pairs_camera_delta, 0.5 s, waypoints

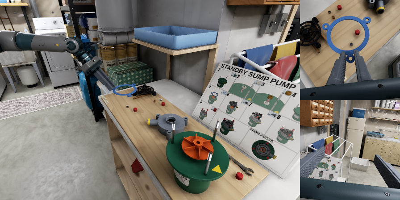R 234 -62 9, 75 -28 61, 66 40 -63, 128. L -206 -71 835, 58 72 37, -7 50 -86, 21. Base. Camera 491, -1 -87 -50

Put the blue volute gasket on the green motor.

R: position x=+0 y=+0 z=+0 | L: position x=+108 y=+19 z=-179 rotation rx=-0.4 ry=+9.4 rz=+5.1 grip=-21 | base forward=+0 left=+0 turn_left=+0.0
